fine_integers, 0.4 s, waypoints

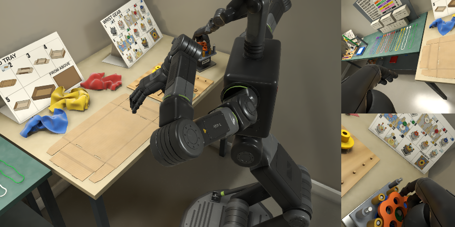R 300 -633 120, -1 -6 -100, 95 -30 1, 55, tips 15 -1 125, 15 92 126, 6 45 63, -10 42 56, -22 41 51. L 276 239 387, 0 1 -100, -94 -34 0, 96, tips 15 12 123, 21 -106 124, 4 -106 125, -13 -107 122, -28 -104 102. Base. Camera -34 1056 1069, 23 -74 -64, -96 -27 -3
29958,-63308,11999,24965,18356,-689,5452,1461,-96,12485,1503,9240,12574,600,4472,6286,-1008,4235,5606,-2168,4137,5134,27626,23884,38706,-25696,17992,47,9600,1505,1196,12310,2111,-10565,12424,397,-10618,12530,-1254,-10691,12154,-2814,-10437,10222,0,0,0

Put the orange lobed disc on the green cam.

30040,-63372,11712,25259,18403,-277,3962,1661,2004,12585,1597,7218,12585,599,4475,6278,-1008,4335,5606,-2128,4135,5138,27613,23895,38706,-25701,17995,57,9600,1501,1195,12310,2112,-10563,12425,397,-10616,12531,-1257,-10692,12153,-2817,-10436,10223,1,-1,1
